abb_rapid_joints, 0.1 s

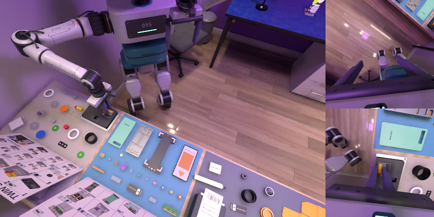R joints 112 65 -121 119 -87 76 4, 387 -299 42, 0 -1 -100, 73 -68 0, 17. L joints 136 42 -90 122 -44 98 -97, 269 143 298, 0 0 -100, 0 -100 0, 128. Torso joints 301. Base. Camera 887 -147 826, -47 16 -87, 29 96 2
T_ROB_R: MoveAbsJ [112.3,64.6,-121.2,119.3,-87.2,76.2,4.5], vmax, fine, tool0;
T_ROB_R: g_MoveTo 17.3;
T_ROB_L: MoveAbsJ [136.3,42.2,-89.6,121.5,-44.0,97.8,-97.2], vmax, fine, tool0;
T_ROB_L: g_MoveTo 128.0;
Set_torso [301.5];
Set_base [0.0,0.0,0.0];

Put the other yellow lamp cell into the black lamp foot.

T_ROB_R: MoveAbsJ [112.9,64.9,-120.8,119.4,-86.6,77.0,4.3], vmax, fine, tool0;
T_ROB_R: g_MoveTo 28.3;
